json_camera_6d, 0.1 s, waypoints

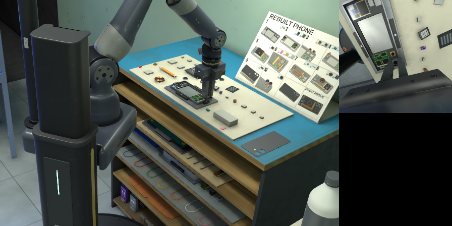R 142 -72 1791, -6 86 51, 79 -27 55, 16. Base. Camera 879, 6 -86 -51
{"arm": {"position": [0.142, -0.072, 1.791], "rotation": [-0.609, -0.432, 0.666, 0.791, -0.272, 0.547], "gripper": 0.016}, "base": [0.000, 0.000, 0.000]}

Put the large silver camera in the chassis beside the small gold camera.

{"arm": {"position": [0.142, -0.073, 1.791], "rotation": [-0.612, -0.433, 0.662, 0.789, -0.274, 0.549], "gripper": 0.025}, "base": [0.000, 0.000, 0.000]}
